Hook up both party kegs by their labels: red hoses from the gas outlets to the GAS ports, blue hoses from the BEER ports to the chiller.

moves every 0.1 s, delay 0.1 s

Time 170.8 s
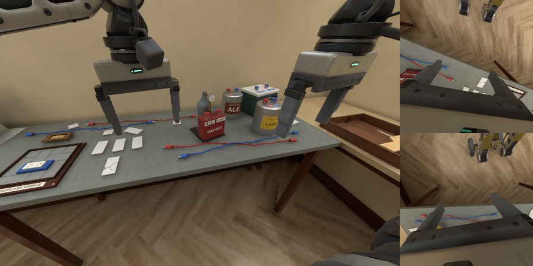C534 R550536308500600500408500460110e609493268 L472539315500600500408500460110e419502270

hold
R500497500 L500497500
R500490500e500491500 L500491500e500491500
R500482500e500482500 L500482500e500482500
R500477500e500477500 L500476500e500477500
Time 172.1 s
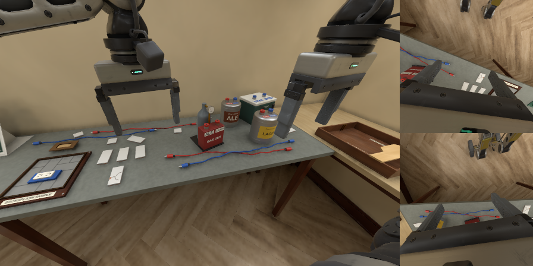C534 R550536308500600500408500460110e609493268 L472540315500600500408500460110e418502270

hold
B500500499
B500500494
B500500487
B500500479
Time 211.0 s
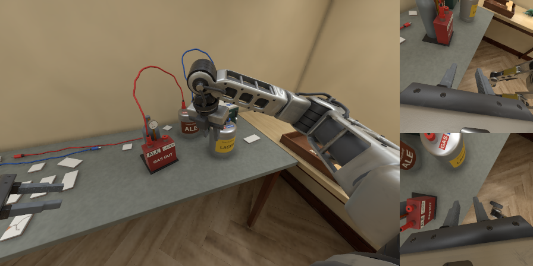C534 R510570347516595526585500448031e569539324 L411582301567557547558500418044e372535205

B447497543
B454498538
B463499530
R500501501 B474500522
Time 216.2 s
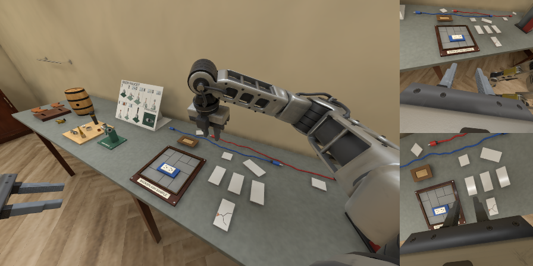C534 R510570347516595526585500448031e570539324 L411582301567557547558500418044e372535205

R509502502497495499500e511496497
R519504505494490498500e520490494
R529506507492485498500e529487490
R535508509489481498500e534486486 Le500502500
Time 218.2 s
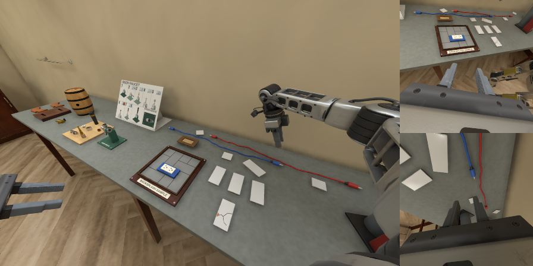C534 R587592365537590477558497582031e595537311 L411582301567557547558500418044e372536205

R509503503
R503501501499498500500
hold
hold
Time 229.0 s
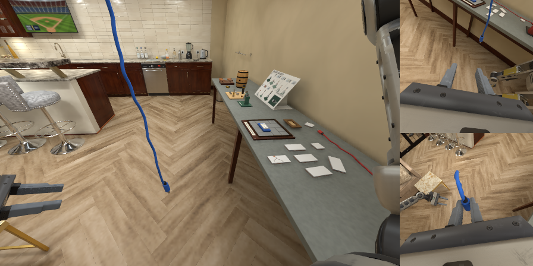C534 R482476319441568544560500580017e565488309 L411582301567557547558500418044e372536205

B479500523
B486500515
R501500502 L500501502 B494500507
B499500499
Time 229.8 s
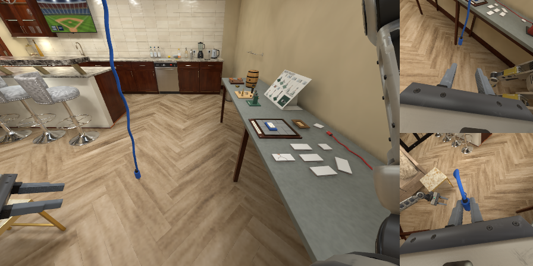C534 R482476320441568544560500580017e567488308 L411582301567557547558500418044e372536206

B500500459
L501500501 B500500451
B500500444
R501500500 B500500438
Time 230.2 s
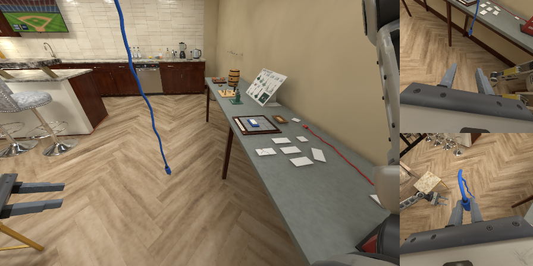C534 R482476320441568544560500580017e566488308 L412582302567557547558500418044e372536205

B500500433
B500500429
B500500425
B500500422
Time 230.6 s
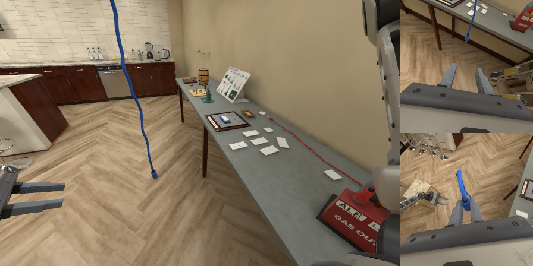C534 R483476320441568544560500580017e566488308 L412582302567557547558500418044e372536205

R501500500 L501500500 B500500419
B500500418
B500500417
B500500418
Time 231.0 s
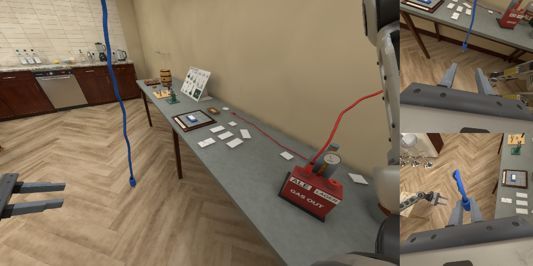C534 R483476320441568544560500580017e566488309 L412582302567557547558500418044e372536205

B500500419
B500500420
B500500423
B500500427
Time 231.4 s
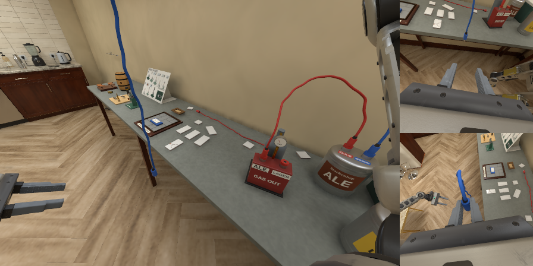C534 R483476320441568544560500580017e566488309 L412582302567557547558500418044e372536205

B500500432
L499500500 B500500436
B500500442
B500500448
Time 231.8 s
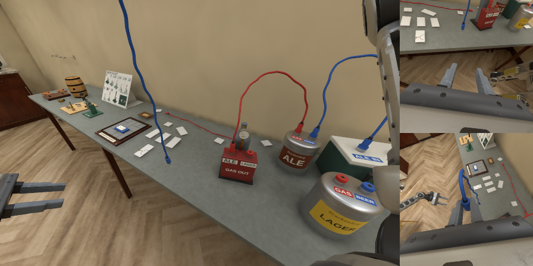C534 R483476320441568544560500580017e566488309 L412582302567557547558500418044e372536205

R499499499 B500500455
B500500463
L499500499 B500500471
B500500478
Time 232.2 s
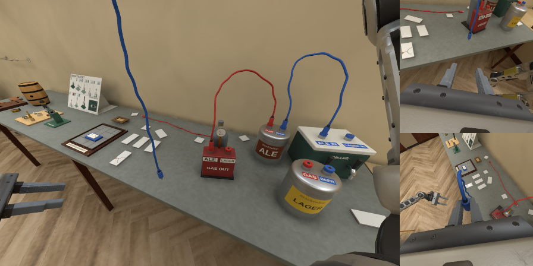C534 R483476319441568544560500580017e566488308 L412582302567557547558500418044e372536205

R499500500 B500500486
L500500499
hold
hold
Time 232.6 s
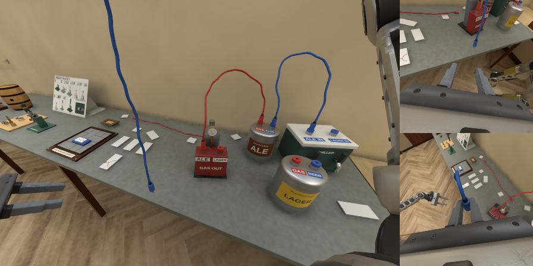C534 R482476320441568544560500580017e566488308 L411582301567557547558500418044e372536205

hold
hold
hold
hold
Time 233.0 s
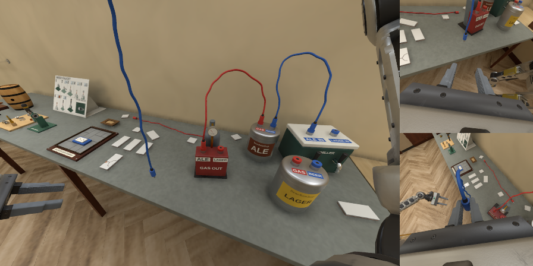C534 R482476320441568544560500580017e566488309 L411582301567557547558500418044e372536205

hold
hold
hold
hold
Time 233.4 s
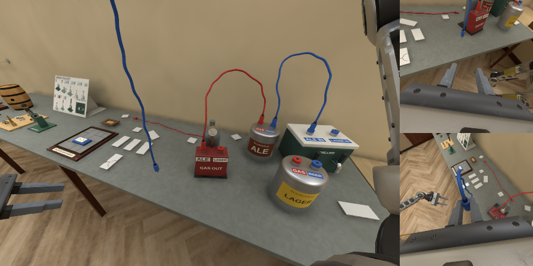C534 R482476320441568544560500580017e566488309 L412582301567557547558500418044e372536205

hold
hold
hold
hold
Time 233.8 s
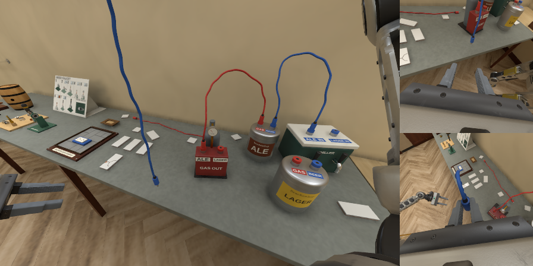C534 R482476320441568544560500580017e566488309 L412582301567557547558500418044e372536205

hold
hold
hold
hold
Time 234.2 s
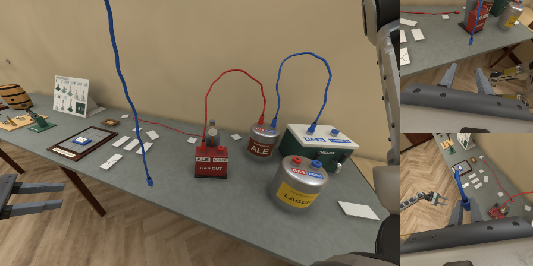C534 R482476320441568544560500580017e566488309 L412582301567557547558500418044e372536205

hold
hold
hold
hold
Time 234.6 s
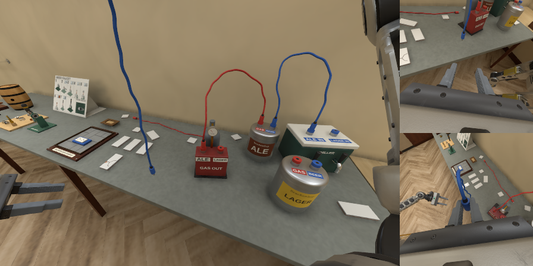C534 R482476320441568544560500580017e566488309 L412582301567557547558500418044e372536205

hold
hold
hold
hold
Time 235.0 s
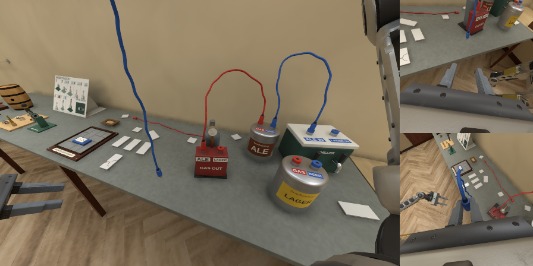C534 R482476320441568544560500580017e566488309 L412582301567557547558500418044e372536205

hold
hold
hold
hold
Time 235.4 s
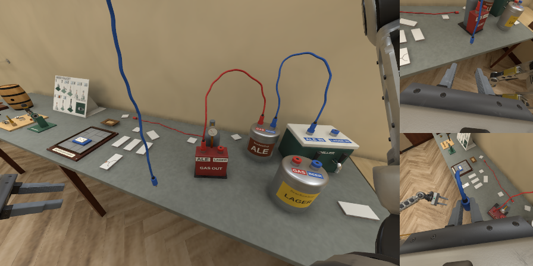C534 R482476320441568544560500580017e566488309 L412582301567557547558500418044e372536205

hold
hold
hold
hold
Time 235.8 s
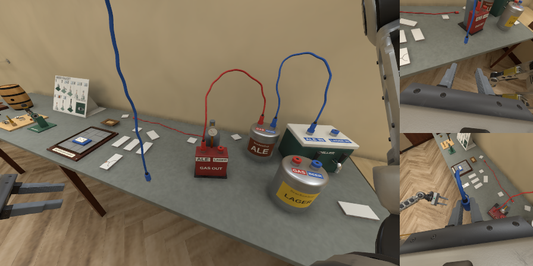C534 R482476320441568544560500580017e566488309 L412582301567557547558500418044e372536205

hold
hold
hold
hold
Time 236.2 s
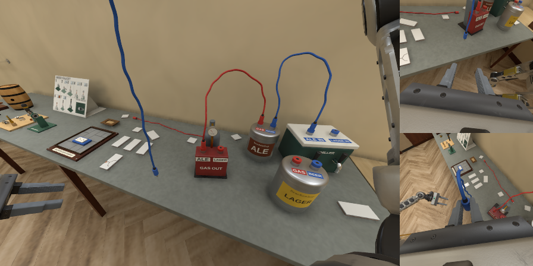C534 R482476320441568544560500580017e566488309 L412582301567557547558500418044e372536205

hold
hold
hold
hold
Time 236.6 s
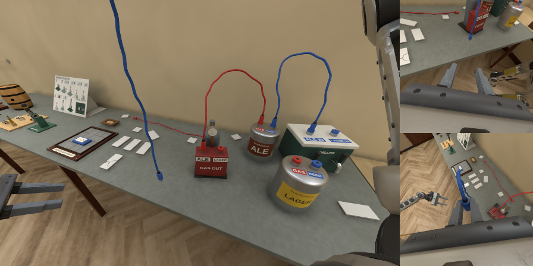C534 R482476320441568544560500580017e566488309 L412582301567557547558500418044e372536205

hold
hold
hold
hold
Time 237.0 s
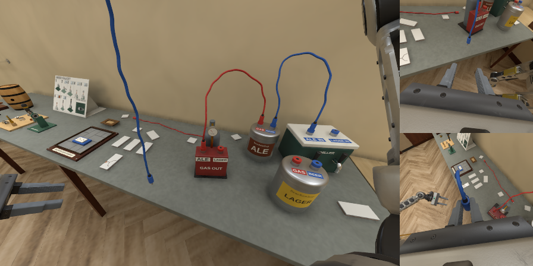C534 R482476320441568544560500580017e566488309 L412582301567557547558500418044e372536205

hold
hold
hold
hold
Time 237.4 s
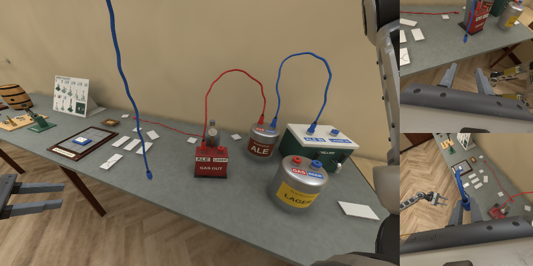C534 R482476320441568544560500580017e566488309 L412582301567557547558500418044e372536205

hold
hold
R504508508 L508507508
R508517516 L517515517501501499500
